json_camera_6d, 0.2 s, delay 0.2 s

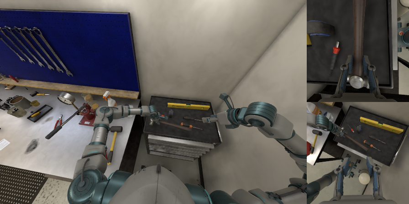R 298 89 545, -24 22 95, 94 -19 29, 48. L 52 178 940, 29 51 81, -32 85 -42, 27. Base. Head 8 50. Camera 942, 0 -63 -77
{"right": {"position": [0.298, 0.089, 0.545], "rotation": [-0.244, -0.957, 0.157, 0.939, -0.192, 0.286], "gripper": 0.048}, "left": {"position": [0.052, 0.178, 0.940], "rotation": [0.905, 0.138, -0.404, -0.316, 0.851, -0.418], "gripper": 0.027}, "base": [0.000, 0.000, 0.000], "head": [0.148, 0.879]}

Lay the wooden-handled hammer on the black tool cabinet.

{"right": {"position": [0.298, 0.089, 0.544], "rotation": [-0.244, -0.957, 0.157, 0.939, -0.192, 0.286], "gripper": 0.048}, "left": {"position": [0.050, 0.178, 0.940], "rotation": [0.913, 0.163, -0.373, -0.323, 0.847, -0.421], "gripper": 0.000}, "base": [0.000, 0.000, 0.000], "head": [0.147, 0.880]}
